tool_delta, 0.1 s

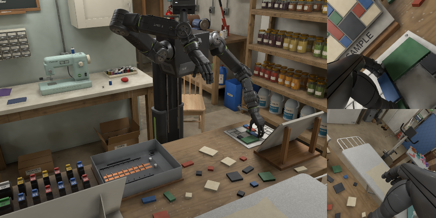R 150 376 1154, 0 100 0, 62 0 -78, 81, tips 13 -10 103, 18 89 104, 3 90 105, -11 90 102, -24 88 86. L 494 809 1455, -5 99 11, -45 -12 89, 62, tips 13 -2 105, 20 -77 106, 5 -77 105, -8 -34 53, -18 -33 48. Base. Camera 837, -1 41 91, 100 3 0

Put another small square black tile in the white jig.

R500500500500500500500 L500501497500500500501t500500500i500500500m500500500r500500502l501501502
